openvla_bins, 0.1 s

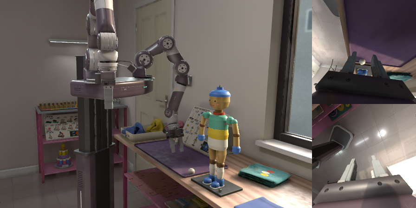R -173 2 1026, -1 99 15, 19 15 -97, 45. L 125 268 1629, 16 96 -23, 91 -5 42, 44. Base. Camera 606, 1 -99 -15

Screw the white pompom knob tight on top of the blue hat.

128 128 129 128 128 128 122 128 128 128 128 128 128 120 129 127 128
